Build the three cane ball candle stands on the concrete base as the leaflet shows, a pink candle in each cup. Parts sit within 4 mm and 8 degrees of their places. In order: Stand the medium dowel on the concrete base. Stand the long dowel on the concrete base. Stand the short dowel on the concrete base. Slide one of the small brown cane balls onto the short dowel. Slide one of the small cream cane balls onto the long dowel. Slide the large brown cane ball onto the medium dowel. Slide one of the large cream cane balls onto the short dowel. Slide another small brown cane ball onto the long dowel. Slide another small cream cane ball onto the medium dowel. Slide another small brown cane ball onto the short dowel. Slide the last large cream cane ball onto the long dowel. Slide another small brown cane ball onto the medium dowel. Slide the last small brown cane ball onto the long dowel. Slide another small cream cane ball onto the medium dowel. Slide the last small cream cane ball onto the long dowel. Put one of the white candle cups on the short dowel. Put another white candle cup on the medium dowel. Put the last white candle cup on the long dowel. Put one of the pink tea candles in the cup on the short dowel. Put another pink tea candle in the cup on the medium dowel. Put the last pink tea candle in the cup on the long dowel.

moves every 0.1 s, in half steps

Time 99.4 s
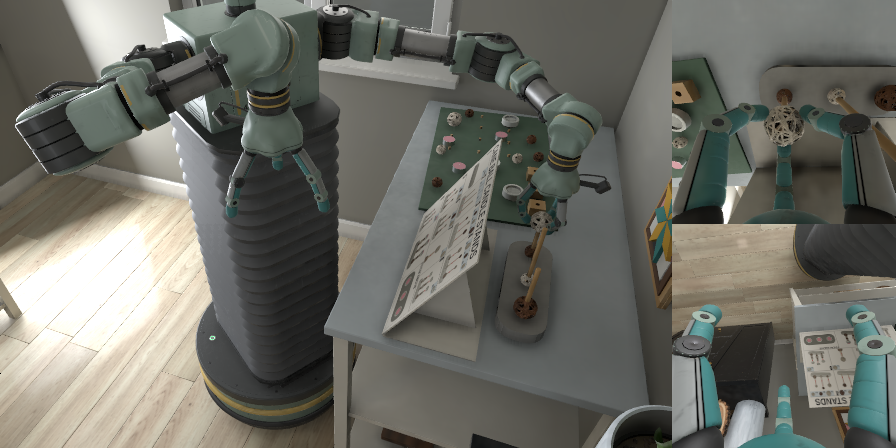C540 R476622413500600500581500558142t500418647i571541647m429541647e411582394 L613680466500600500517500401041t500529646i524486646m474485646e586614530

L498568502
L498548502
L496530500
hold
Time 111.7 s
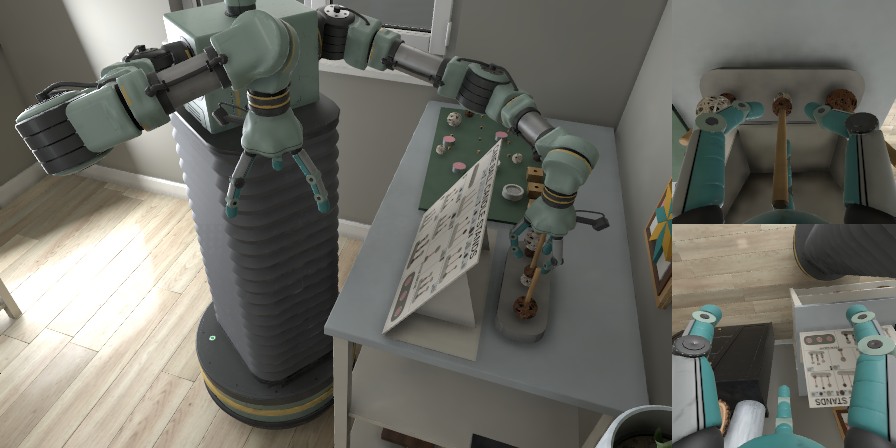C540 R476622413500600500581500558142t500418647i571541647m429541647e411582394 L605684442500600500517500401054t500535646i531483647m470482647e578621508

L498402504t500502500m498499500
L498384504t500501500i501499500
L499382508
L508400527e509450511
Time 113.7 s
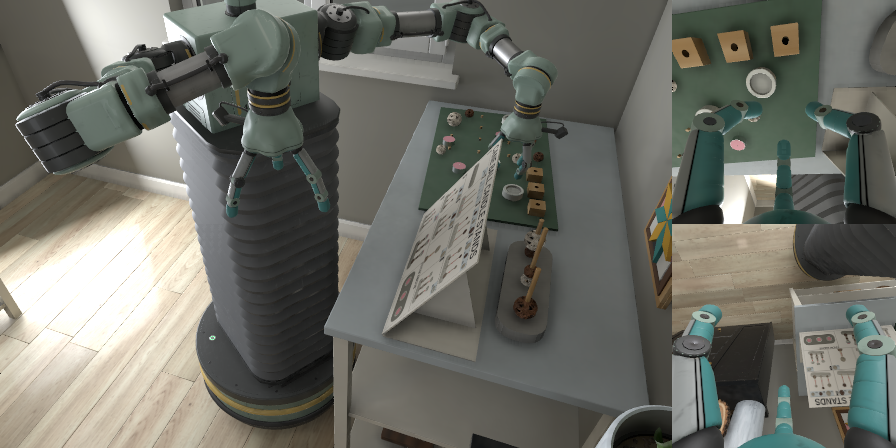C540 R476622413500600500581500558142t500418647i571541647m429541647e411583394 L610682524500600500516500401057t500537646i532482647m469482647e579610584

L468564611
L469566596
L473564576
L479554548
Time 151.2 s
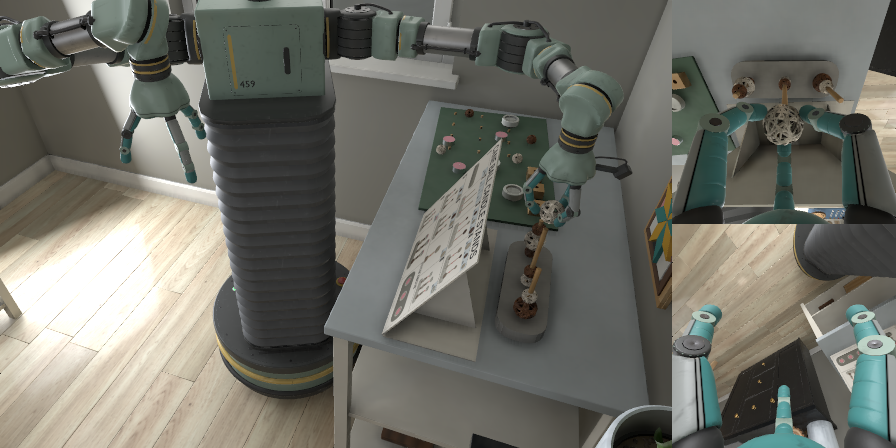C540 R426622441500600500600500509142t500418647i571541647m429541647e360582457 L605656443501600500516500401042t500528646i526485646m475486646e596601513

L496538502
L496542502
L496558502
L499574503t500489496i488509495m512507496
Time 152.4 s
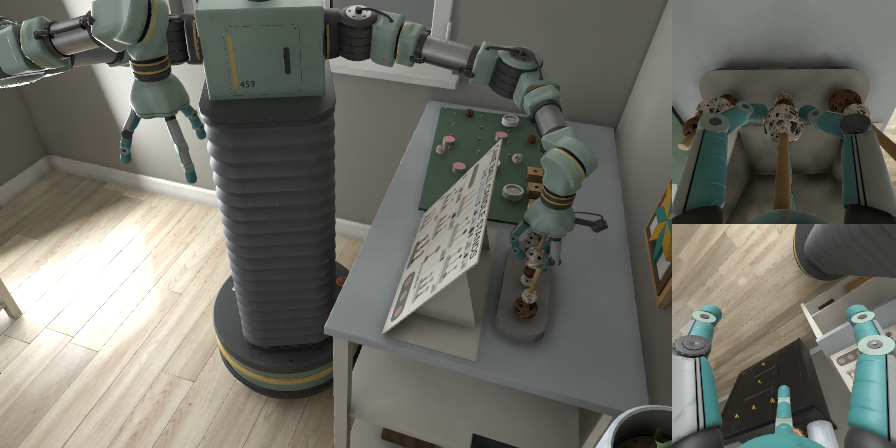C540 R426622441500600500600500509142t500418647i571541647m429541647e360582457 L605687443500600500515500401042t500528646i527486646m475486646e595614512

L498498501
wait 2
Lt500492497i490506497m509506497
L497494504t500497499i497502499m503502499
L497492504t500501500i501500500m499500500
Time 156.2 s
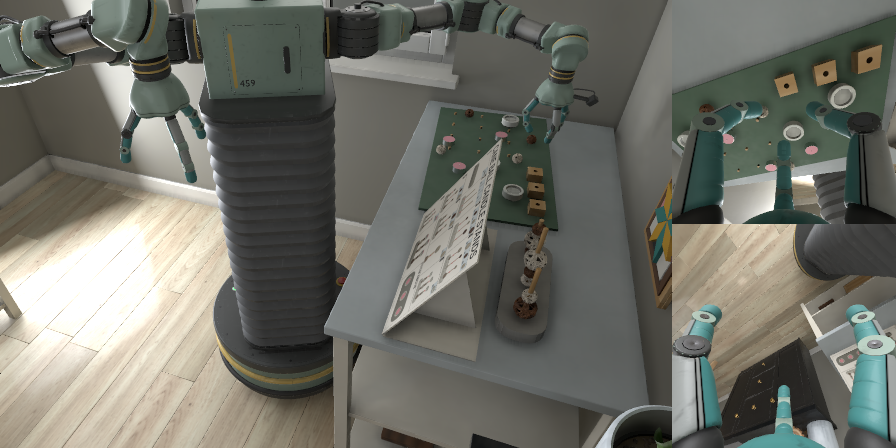C540 R426622441500600500600500509142t500418647i571541647m429541647e360583457 L641676557499600500496500400057t500537646i532482646m468482646e584609599

L536538627502506499500e480514523
L533540626499506498500e489522514
L533544626499506498500e494524507
L532548624499506498500e503528496
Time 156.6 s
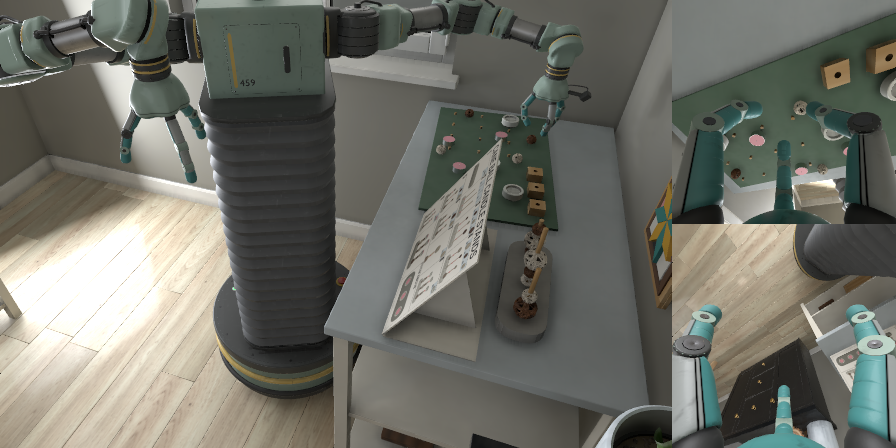C540 R426621441500600500600500509142t500418647i571541647m429541647e360582456 L647683579500600500493500400057t500537646i532482646m468482646e582612602

L531554618e508534483
L527554604502504499500e517538470
L522554585502504499500
L514548558
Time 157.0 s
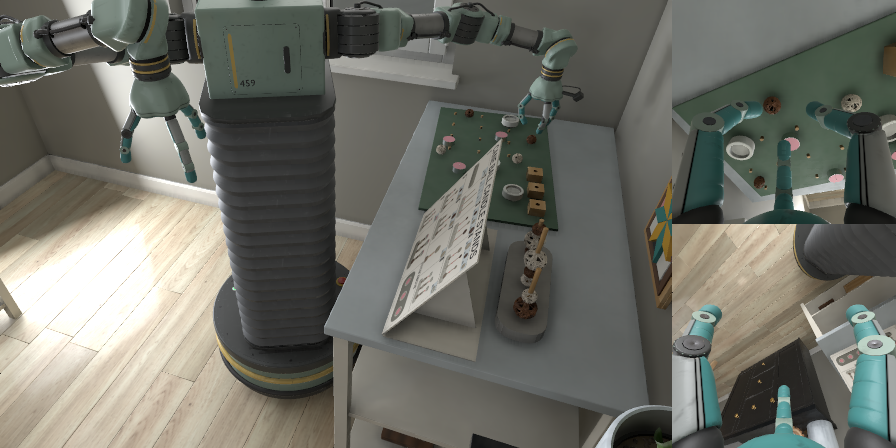C540 R426621441500600500600500509142t500418647i571541647m429541647e361583457 L652692596499600499491499400057t500537646i532482646m468482646e584618598

L508534531
L502518513
L498506505
hold
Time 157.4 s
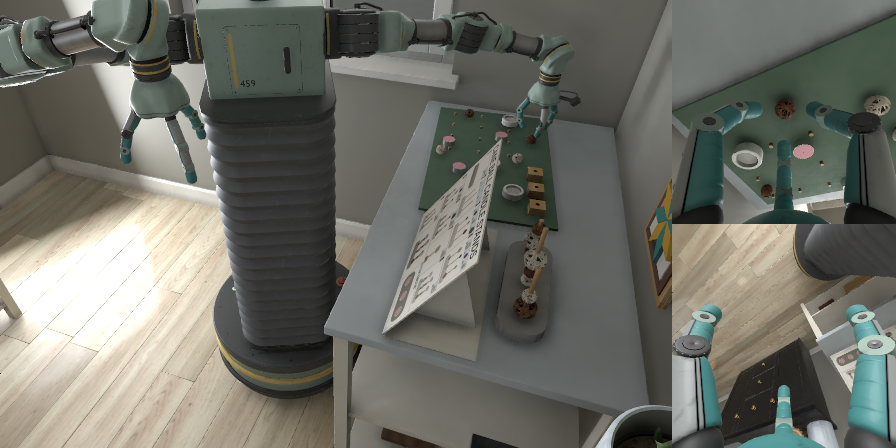C540 R426622441500600500600500509142t500418647i571541647m429541647e360583457 L653698601500600500489500401057t500537646i532482646m468482646e586622594

hold
hold
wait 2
L500498500
hold
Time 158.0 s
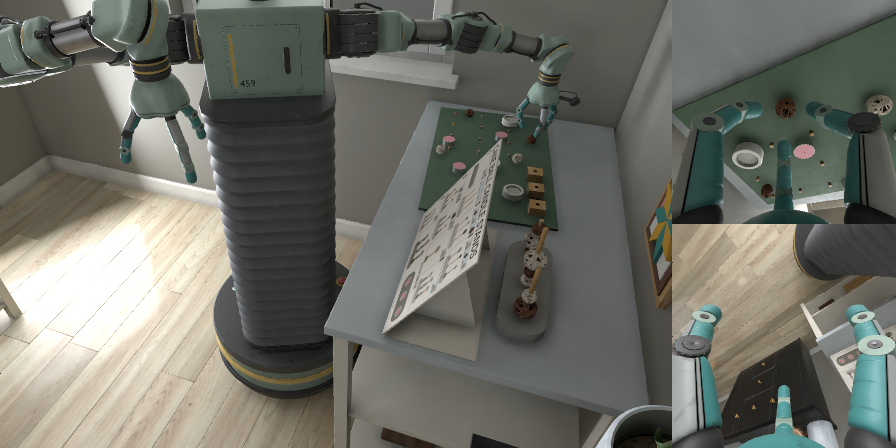C540 R426622441500600500600500509142t500418647i571541647m429541647e360583457 L653698601500600500490500401057t500537646i532482646m468482646e586622594

hold
hold
L496520497t500496500i497502500m503502500
L496542495i496502500m504502500
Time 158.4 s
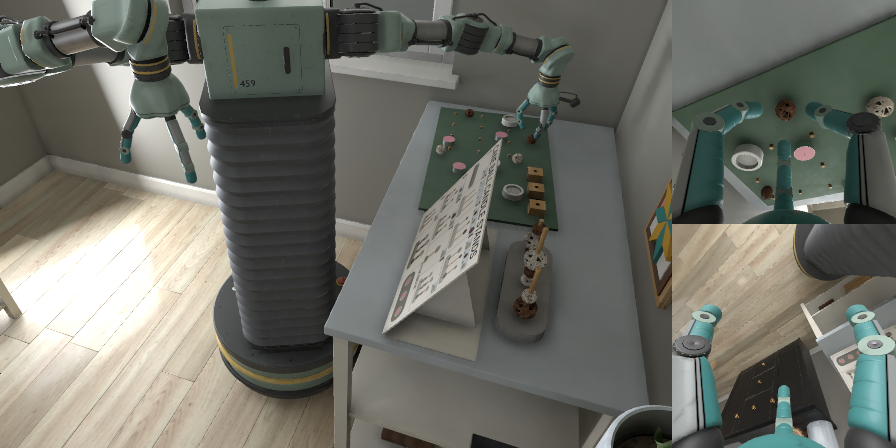C540 R426622441500600500600500509142t500418647i571541647m429541647e360583457 L653700601500600500490500401054t500535646i531483646m469482646e586622594

L496550497t500496500i496502500
L497540499t500496500i496502500m504502500
L498522501t500496500i496502500m504502500
Lt500496500i496502500
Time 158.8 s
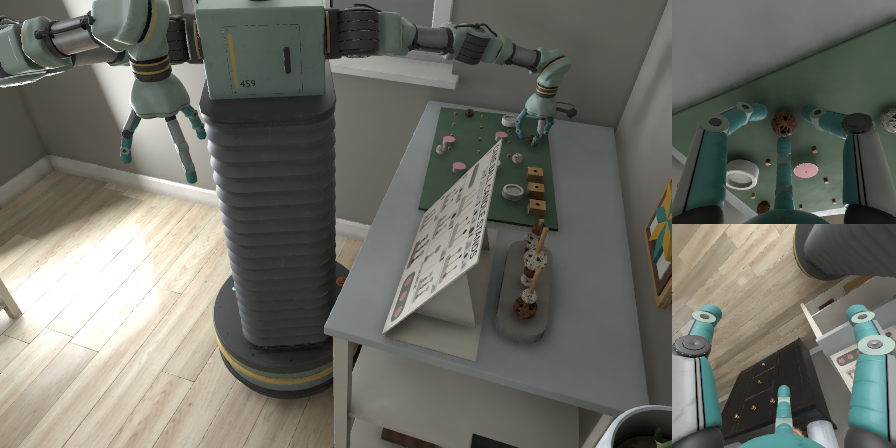C540 R426622441500600500600500509142t500418647i571541647m429541647e360583457 L653707601500600500490500401044t500530646i526485646m474485646e587628590

Lt500496500i496502500m504502500
Lt500496500i496502500m504502500
Lt500496500i496502500
Lt500496500i496502500m504502500
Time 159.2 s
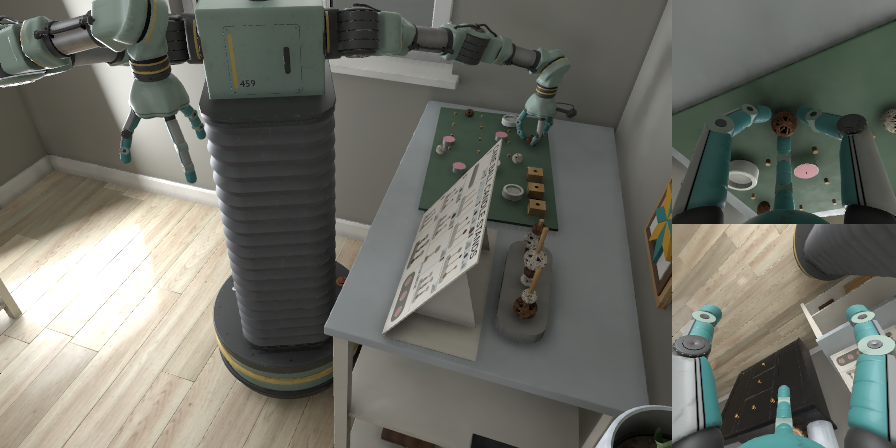C540 R426622441500600500600500509142t500418647i571541647m429541647e360583457 L653707601500600500490500401035t500526646i522487646m478487646e587628589

Lt500496500i496502500m503502500
Lt500496500i496502500m503502500
L498494501t500496500i496502500m503502500
L498488501t500501500i500501500m500501500
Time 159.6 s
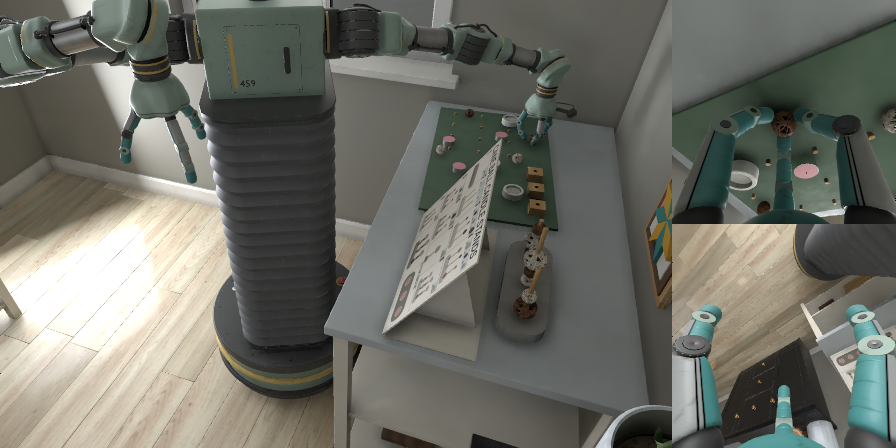C540 R426622441500600500600500509142t500418647i571541647m429541647e360583457 L653707601500600500490500401028t500522647i519489647m480488647e587628589

L498476501t500497499i495503498m505503498
L497462499t500492497i490506495m510506495
L492444484t500489495i486508493m514507493
L485430463m513507494
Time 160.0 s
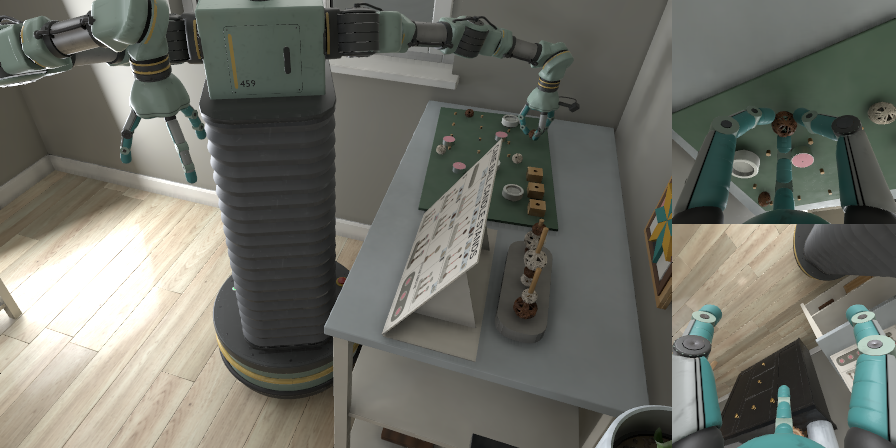C540 R426622441500600500600500509142t500418647i571541647m429541647e360583457 L653701599500600500490500401025t500521646i518490646m481489646e586624593

L472426431500498500500e473452555
L465430406500496500500t500491496e478458543
L460438388498494501500e484470527
L459444380498494501500
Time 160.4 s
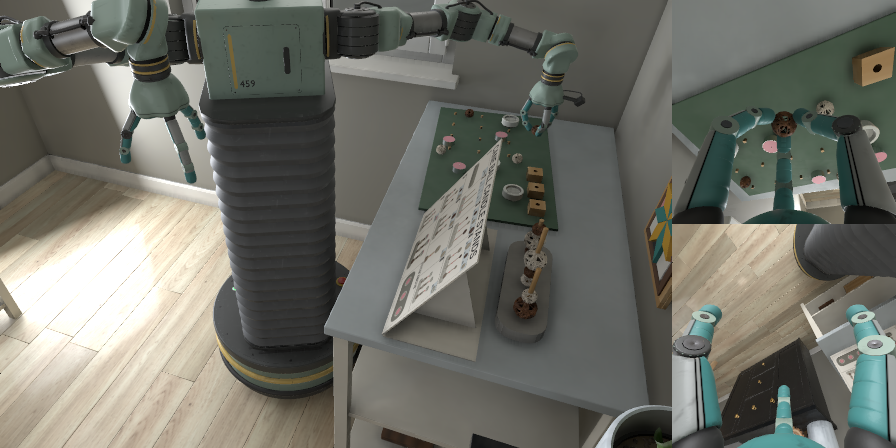C540 R426622441500600500600500509142t500418647i571541647m429541647e360583457 L648689583500600500492500400025t500521646i518490646m482489646e582616601

L457448376498494501500
L457452376500494500500
L457456376e518484478
L457458376498494501500e520492473
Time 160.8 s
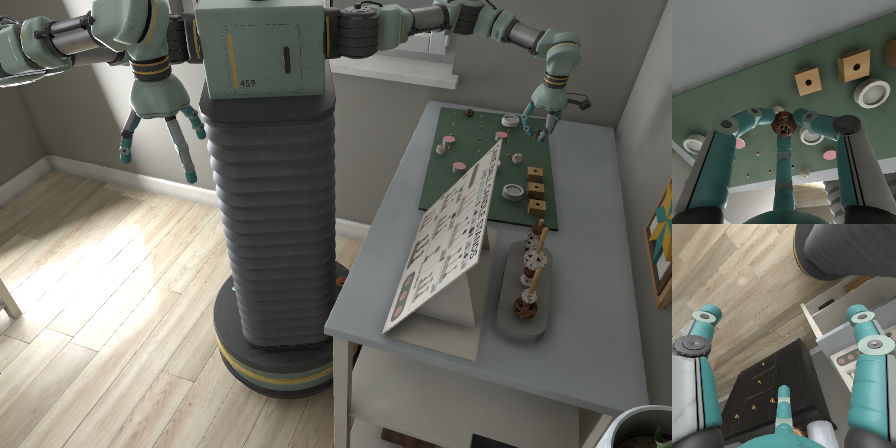C540 R426622441500600500600500509142t500418647i571541647m429541647e361583456 L641681561500600501495501400025t500521646i518490646m482489646e583612601

L456458375498494501500e527496463
L456460375498494501500e533492453
L456460375500496500500e536490445
L456462375500496500500e537492438
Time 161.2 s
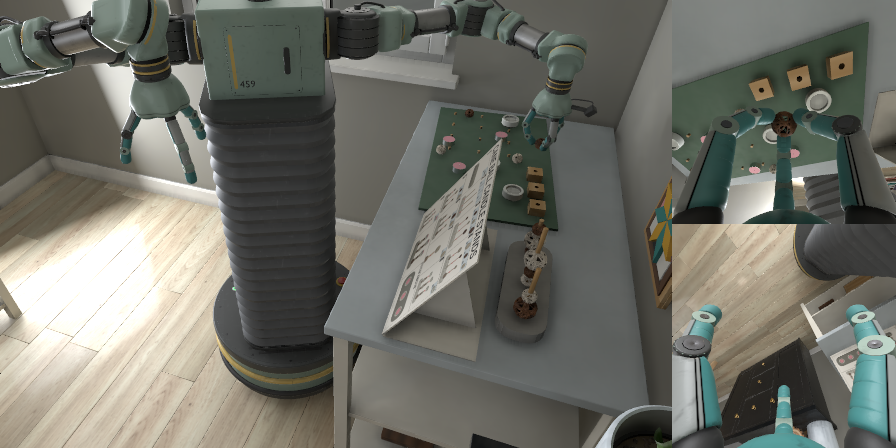C540 R426622441500600500600500509142t500418647i571541647m429541647e361583457 L634675539500600500498500400025t500521646i518490646m482489646e588610594

L456462375500494500500e538494431
L456464375498494501500e540492421
L456466375498494501500e537494419
L457466372498494501500e538490407
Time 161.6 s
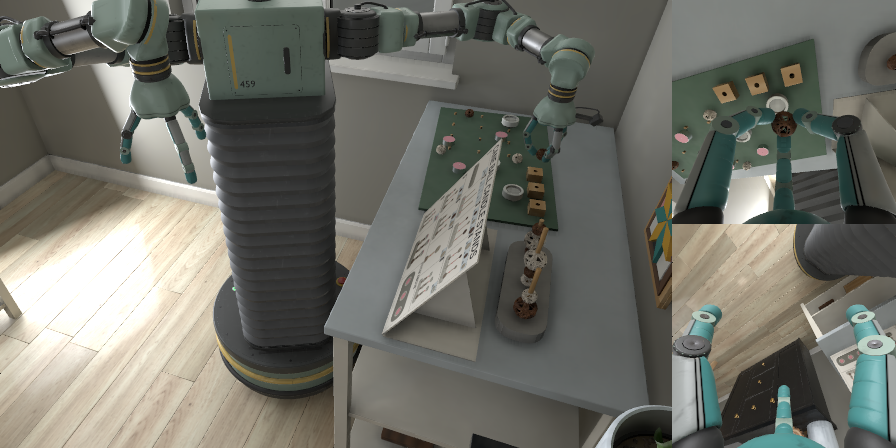C540 R426622441500600500600500509142t500418647i571541647m429541647e361583457 L627669517500600500502500400025t500521646i518490646m482489646e594609582

L455466373e534492400
L456468375500496500500
L456466375500494500500
L458468374
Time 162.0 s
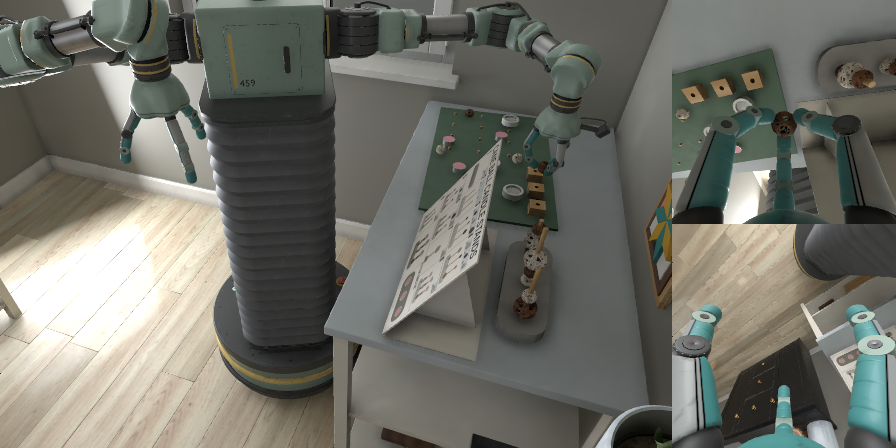C540 R426622441500600500600500509142t500418647i571541647m429541647e360582457 L620664495500600500505500400025t500521646i518490646m482489646e600607565

L457470372498494501500
L457470372498494501500
L455472373
L455472373499494498500
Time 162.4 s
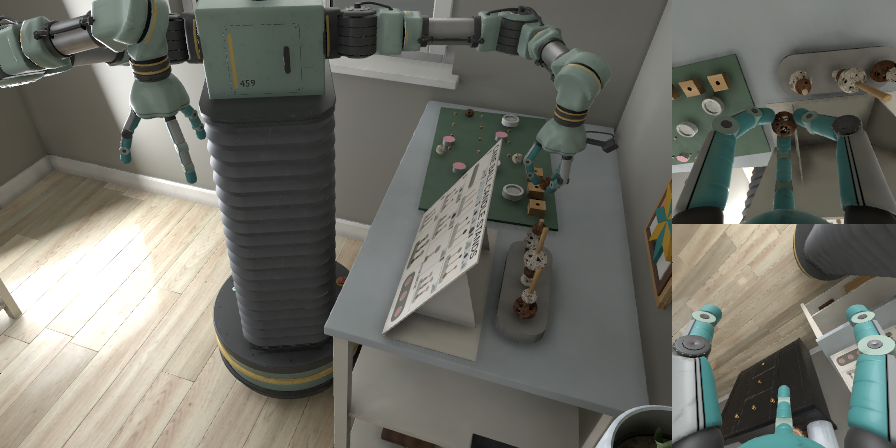C540 R426622441500600500600500509142t500418647i571541647m429541647e360582457 L614660475499600500508500400025t500521646i518490646m482489646e602603544

L455474373499494498500
L455476373499494498500
L455480373500494500500
L455482371
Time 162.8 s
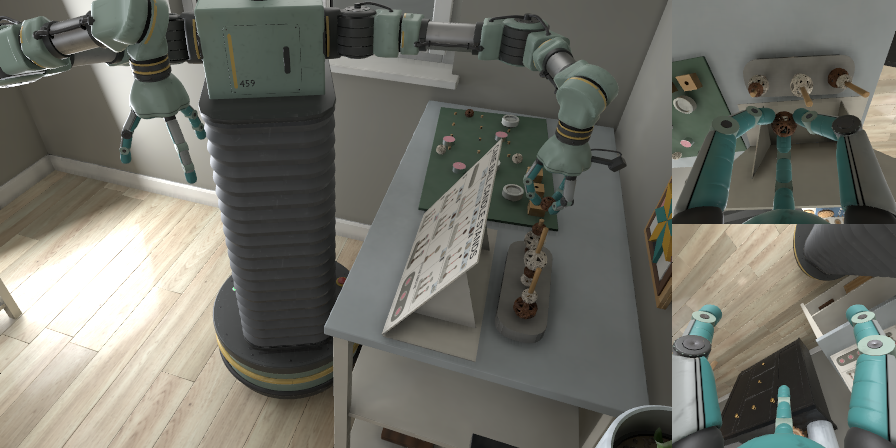C540 R426622441500600500600500509142t500418647i571541647m429541647e360582457 L607657452500600500512500401025t500521646i518490646m482489646e599600522

L456486370498494501500
L455492373497494499500
L461502386
L465512404499496498500
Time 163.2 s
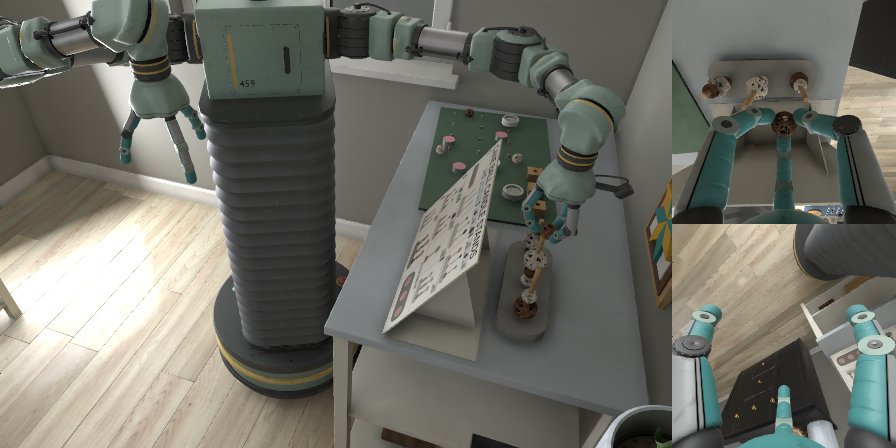C540 R426622441500600500600500509142t500418647i571541647m429541647e360582457 L599656427499600500515500401025t500521646i518490646m482489646e590599500

L476522436
L486524465
L494516487
hold
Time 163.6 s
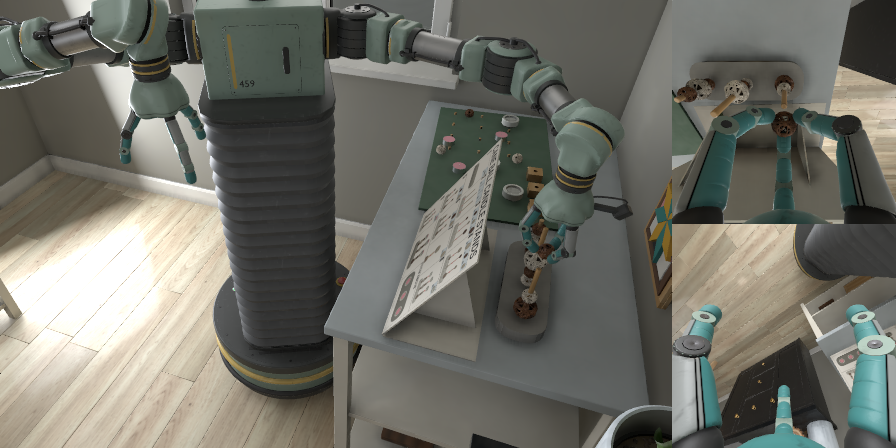C540 R426622441500600500600500509142t500418647i571541647m429541647e360582457 L597660421500600500516500401025t500521646i518490646m482489646e583601490

hold
hold
hold
hold
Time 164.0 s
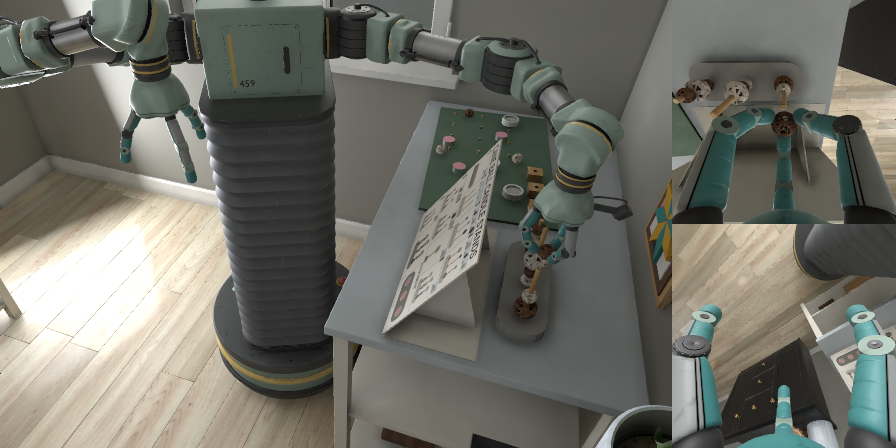C540 R426622441500600500600500509142t500418647i571541647m429541647e360582457 L597660420500600500516500401025t500521646i518490646m482489646e583601490

hold
L495494504
hold
hold
hold
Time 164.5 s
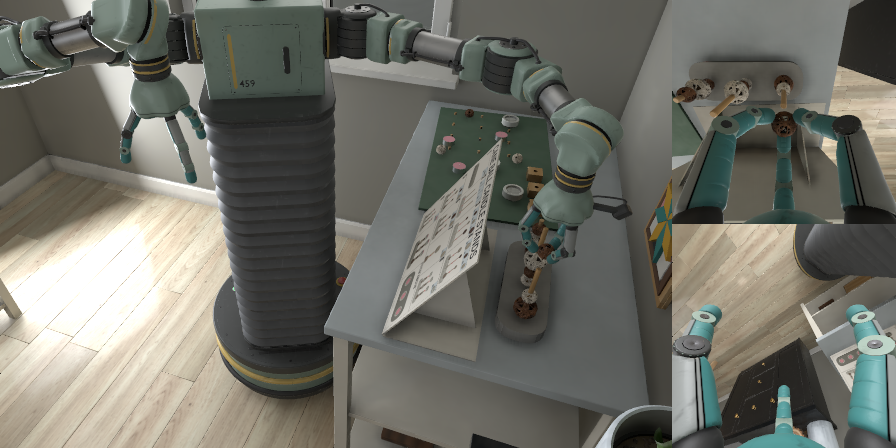C540 R426622441500600500600500509142t500418647i571541647m429541647e360582457 L597660421500600500516500401025t500521646i518490646m482489646e583601491

L495510504
L496526506
L496538506
L497542504
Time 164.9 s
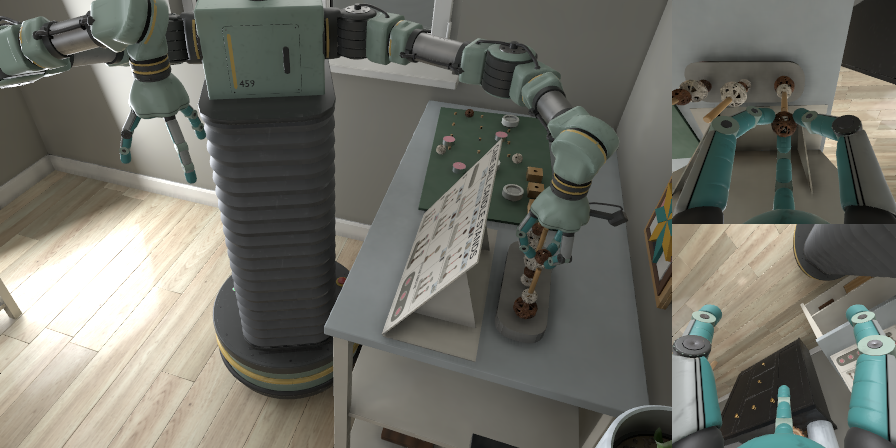C540 R426622441500600500600500509142t500418647i571541647m429541647e360582457 L597664421500600500516500401025t500521646i518490646m482489646e584603491

L497538504
L497538504
L497546504
L497560504
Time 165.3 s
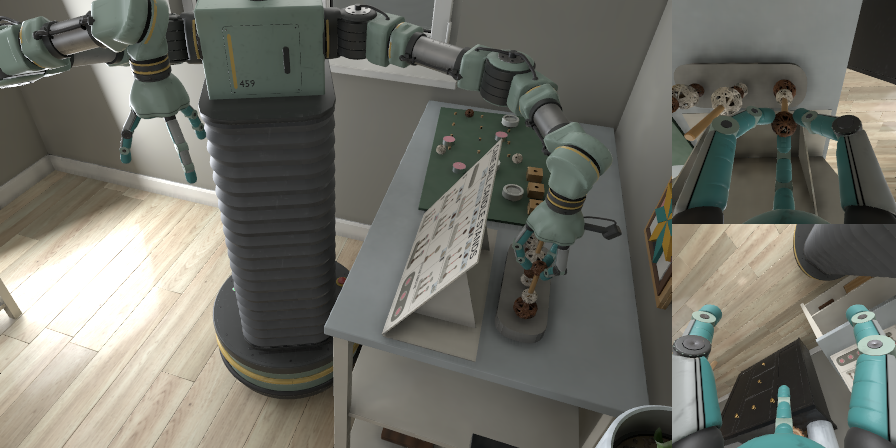C540 R426622441500600500600500509142t500418647i571541647m429541647e360582457 L597673421500600500516500401025t500521646i518490646m482489646e584607491

L496566502
L496562502
L496546502
L497530504
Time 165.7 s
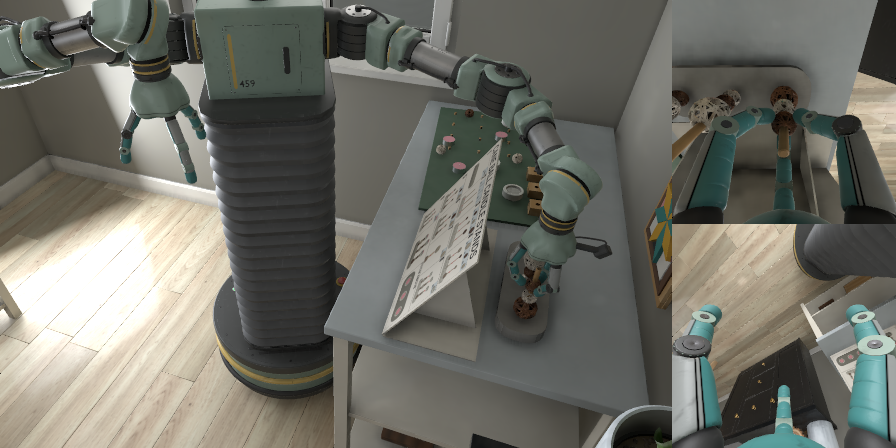C540 R426622441500600500600500509142t500418647i571541647m429541647e360582457 L596683421500600500516500401025t500521646i518490646m482489646e582613490

hold
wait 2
Lt500493497i490506495m509505496
L499494503t500498499i496502498m503502499
Lt500501500i501500500m499500500
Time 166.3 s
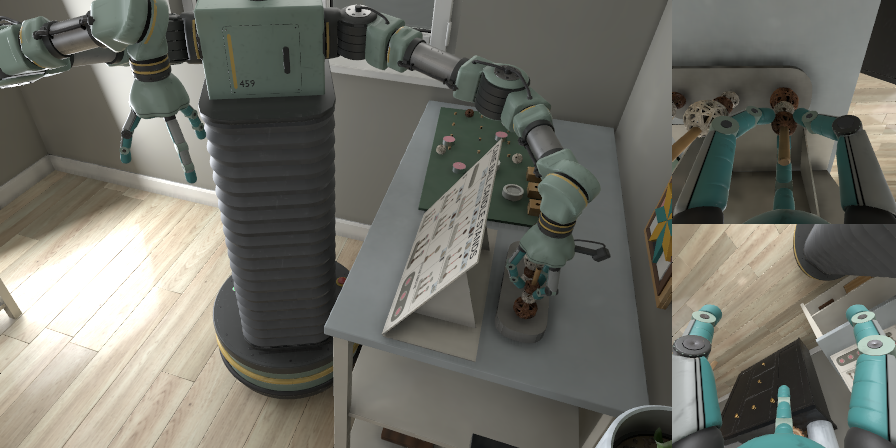C540 R426622441500600500600500509142t500418647i571541647m429541647e360582457 L597684421500600500516500401026t500521646i518490646m481489646e582614490

L496492502t500502500i502499500m498499500
L496492502t500503500i503498500m497498500
L496490502t500504500i503498500m497498500
L497480504t500512500i511494500m490494500
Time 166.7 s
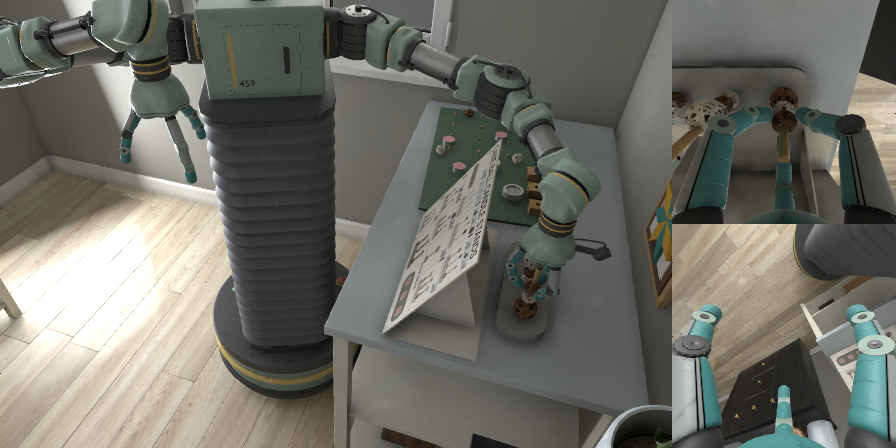C540 R426622441500600500600500509142t500418647i571541647m429541647e360582457 L597684421500600500516500401033t500524646i521488646m478488646e582614490

L497466504t500511500i511494500
L497438504t500509500m492495500
L498412505
L502390508500508500500
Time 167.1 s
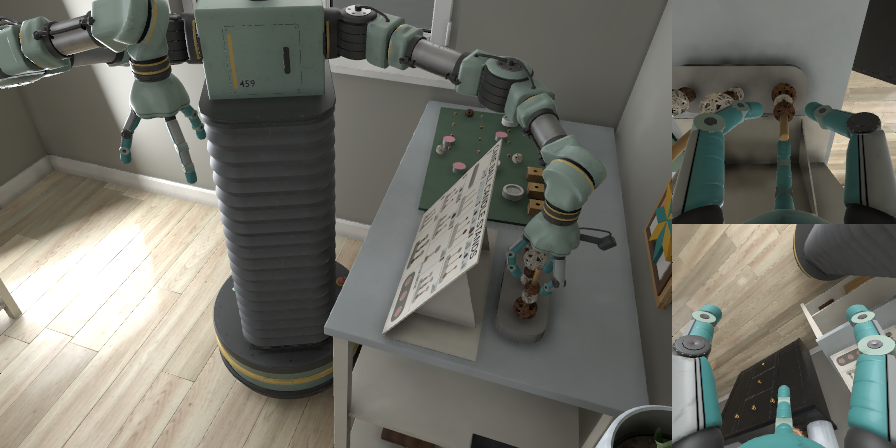C540 R426622441500600500600500509142t500418647i571541647m429541647e360582457 L597675421500600500516500401055t500536646i531482646m469482646e583609491

L506382513500516500500
L507390514500520500500
L508406516500520500500
L504430514502516499500
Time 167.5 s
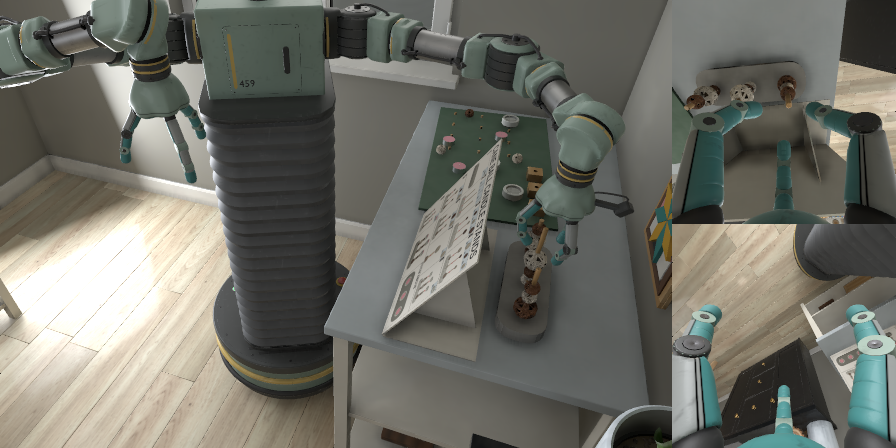C540 R426622441500600500600500509142t500418647i571541647m429541647e360582457 L598657423500600499506499400056t500536646i532482646m468482646e585599493

L502452510
L501474506
hold
hold
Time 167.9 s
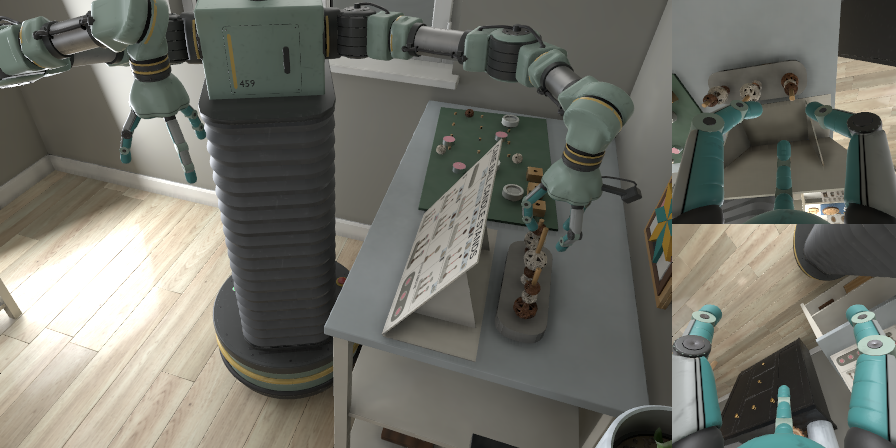C540 R426622441500600500600500509142t500418647i571541647m429541647e360582457 L599651424500600500502500400057t500536646i532482646m468482646e585596493

hold
hold
B499500504
B497500513
L497496504 B495499523
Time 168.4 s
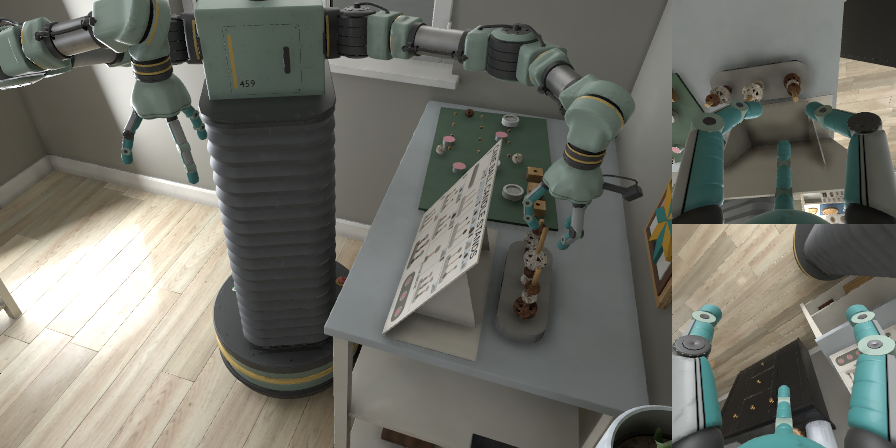C540 R427622441500600500599500510142t500418647i571541647m429541647e362582456 L600651425500600501503501400057t500536646i532482646m468482646e586596496

B493499532
B491499541
B489499550
B488499558
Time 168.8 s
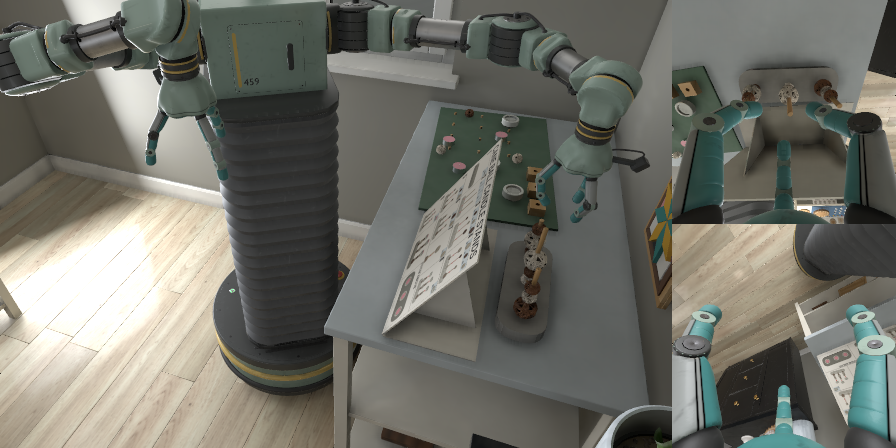C540 R439622442500600500598500522142t500418647i571541647m429541647e372582449 L613651447500600500515500401057t500536646i532482646m468482646e590596515

B487498564
B485498570
B484498575
B483497579
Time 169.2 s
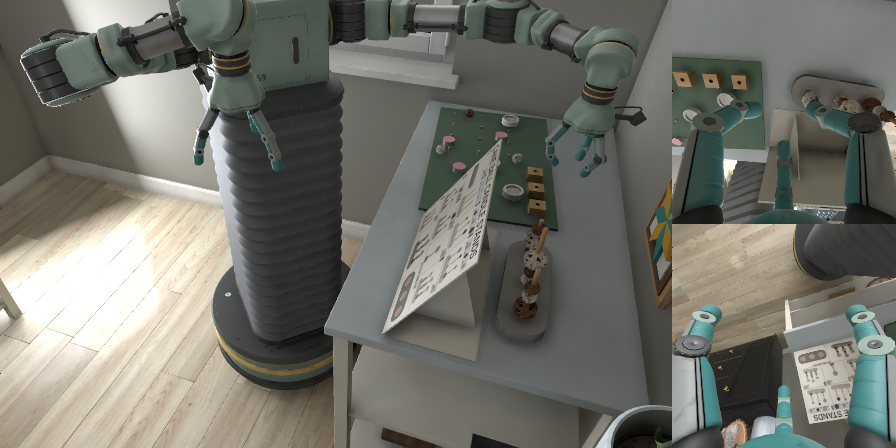C540 R460622447500600500591500541142t500418647i571541647m429541647e393582440 L629651487500600500534500406057t500536646i532482646m468482646e593596548

B482497582
B482497584
B482497585
B482497584
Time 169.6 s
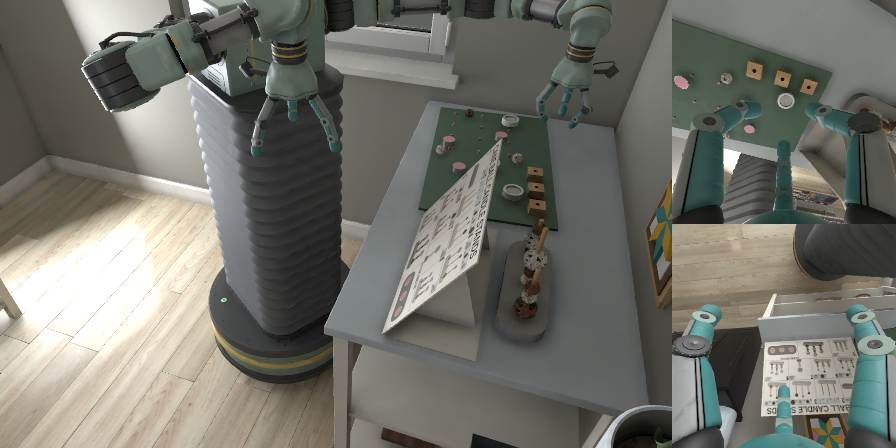C540 R482622458500600500578500562142t500418647i571541647m429541647e419582436 L637651538500600500556500417057t500536646i532482646m468482646e587596589

B483498582
B484498579
B484498575
B485498570
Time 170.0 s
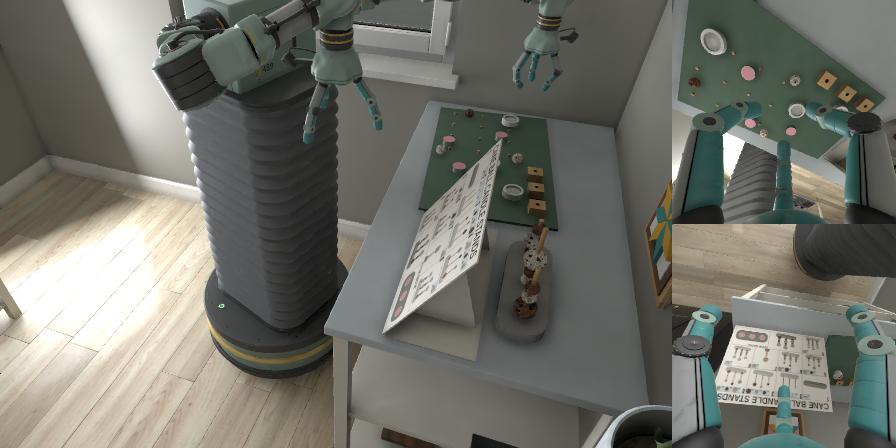C540 R501622474499600500562500578142t500418647i571541647m429541647e444582437 L633651587500600500574500432057t500536646i532482646m468482646e573596625

B486498565
B487498558
B489498550
B491499541
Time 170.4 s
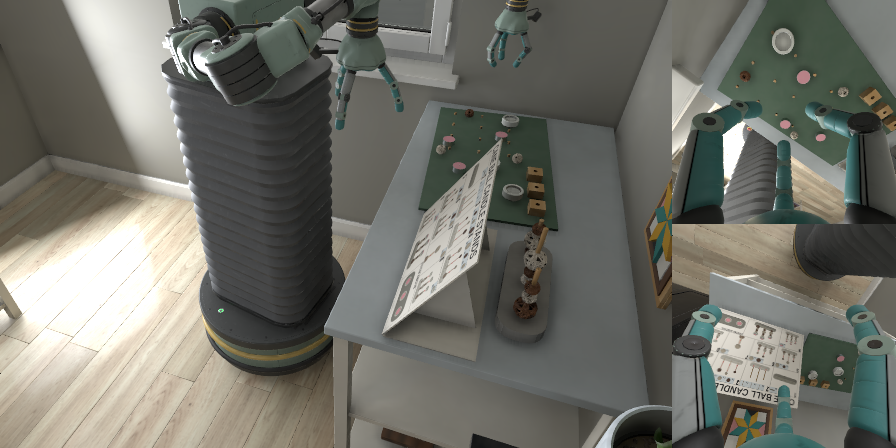C540 R511622487500600500549500587142t500418647i571541647m429541647e462582442 L624651619500600500583500445057t500536646i532482646m468482646e557596649

B493499532
B495500523
B498500514
hold
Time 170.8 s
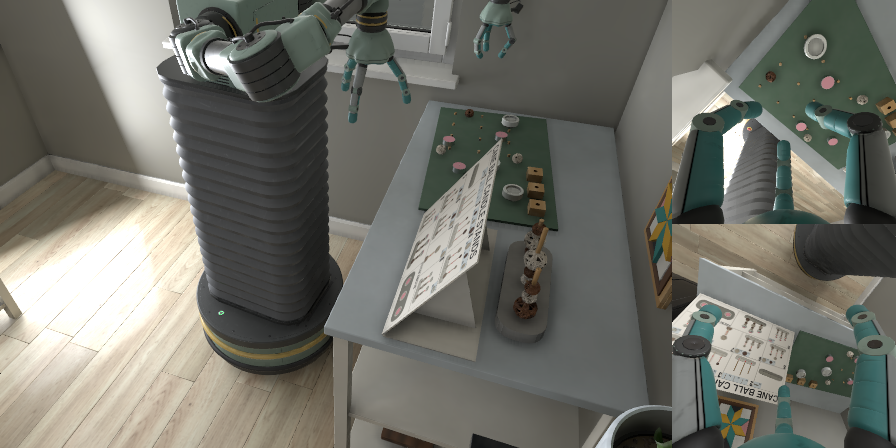C540 R516622495500600500541500591142t500418647i571541647m429541647e470582445 L616651636500600500588500452057t500536646i532482646m468482646e549596658

hold
hold
hold
hold
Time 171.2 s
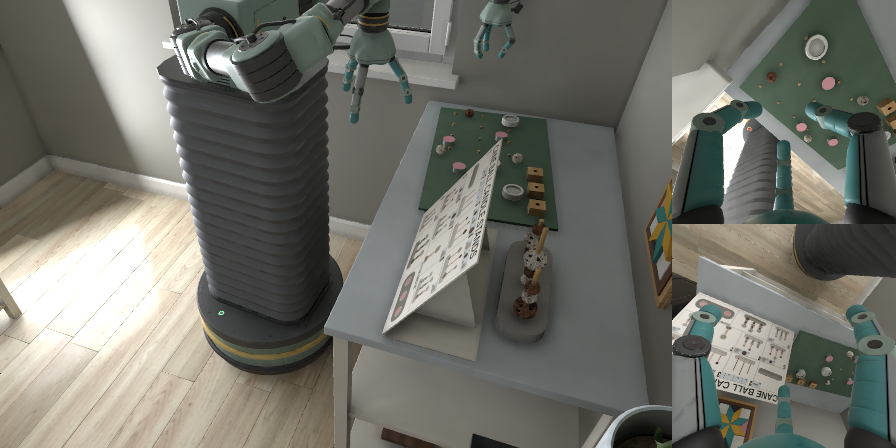C540 R516622494500600500541500591142t500418647i571541647m429541647e470582445 L616651636500600500588500452057t500536646i532482646m468482646e549596659

hold
hold
hold
hold
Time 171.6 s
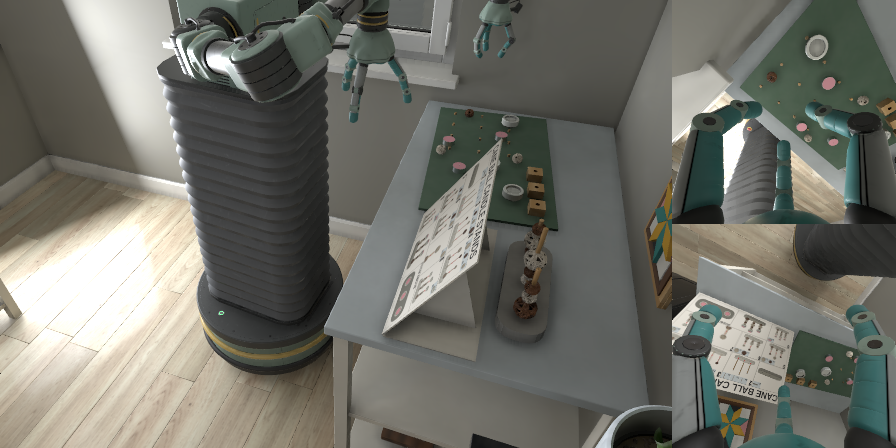C540 R516622495500600500541500591142t500418647i571541647m429541647e470582445 L616651637500600500588500453057t500536646i532482646m468482646e549596659

E495500
L496496499 E474497
E442493
E408489
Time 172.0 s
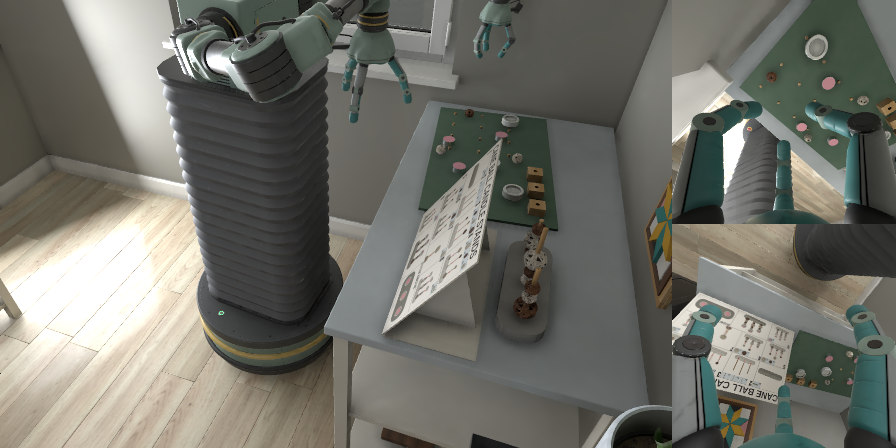C540 R516622495500600500541500591142t500418647i571541647m429541647e470582445 L616651636500600500588500452057t500536646i532482646m468482646e549596659

E383487
E375486
E385487
E413490
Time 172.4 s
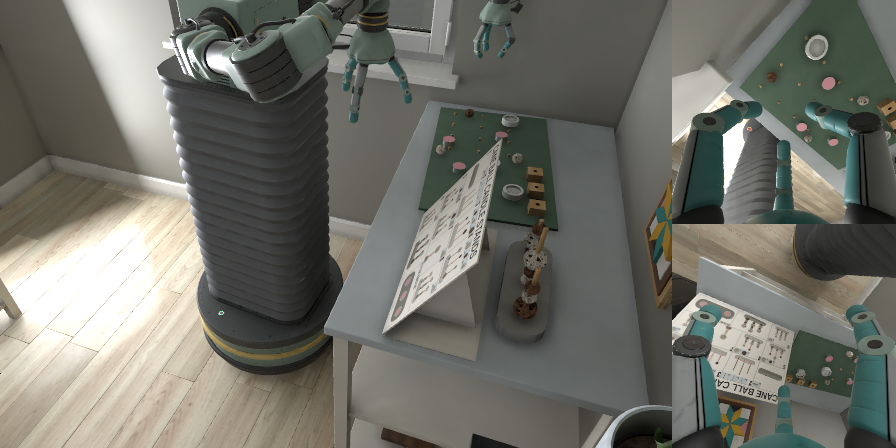C540 R516622495500600500541500591142t500418647i571541647m429541647e470582445 L616651637500600500588500453057t500536646i532482646m468482646e549596659

hold
hold
hold
hold
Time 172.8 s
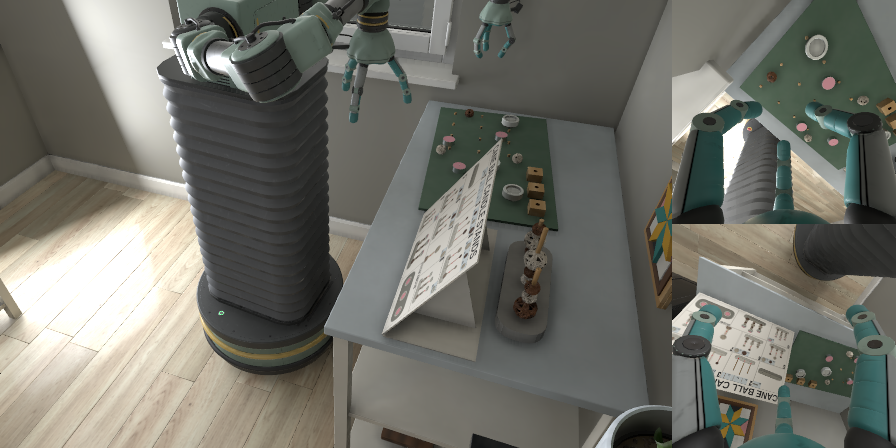C540 R516622495500600500541500591142t500418647i571541647m429541647e470582445 L616651637500600500588500452057t500536646i532482646m468482646e549596659

hold
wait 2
L494510501
L493528505500502500500
L490560512500510500500
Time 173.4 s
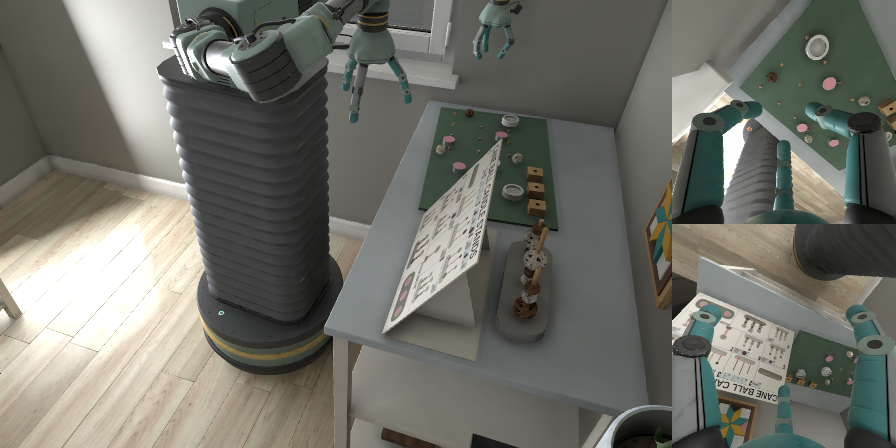C540 R516622495500600500541500591142t500418647i571541647m429541647e470582445 L616653637500600500588500452057t500536646i532482646m468482646e549597659

L486588518500520500500
L485612524500532498500
L484622527500538498500
L484626529500540498500
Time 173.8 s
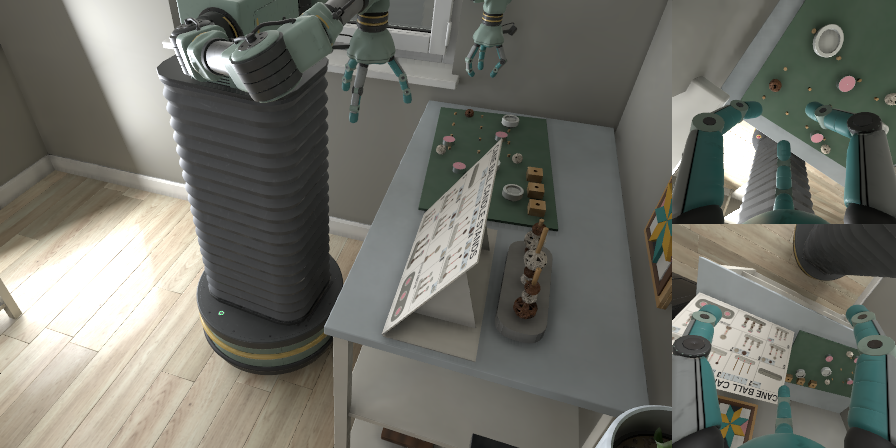C540 R516622495500600500541500591142t500418647i571541647m429541647e470582445 L614671641500600500579500439057t500536646i532482646m468482646e547606663

L484624527500538500500
L485614520500532500500
L488598514498522500500
L491572507498512498500
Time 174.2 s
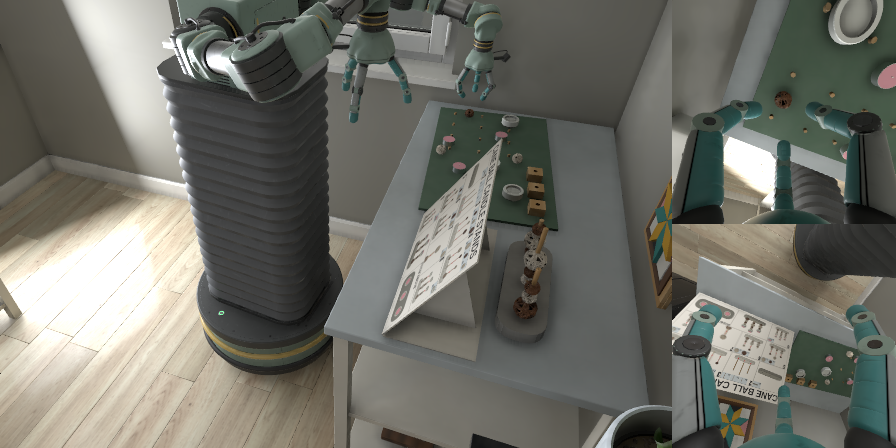C540 R516622495500600500541500591142t500418647i571541647m429541647e470582445 L613690644499600500567501425057t500536646i532482646m468482646e546616663

L495548505
L496522501
hold
hold
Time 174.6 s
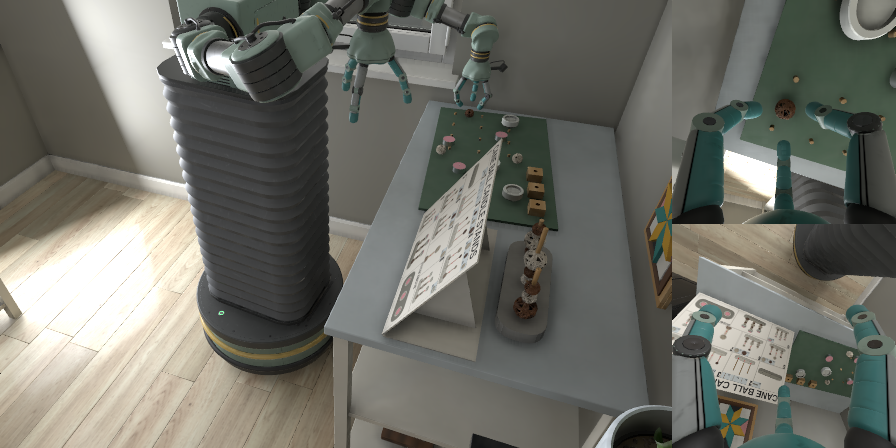C540 R516622495500600500541500591142t500418647i571541647m429541647e470582445 L612698645500600499564500423057t500536646i532482646m468482646e546619663

L496496499
hold
L496500499t500497500i497502500m503502500
L498520498t500496500i496502500
L497540496i496502500m504502500
L497548496t500496500i496502500m503502500
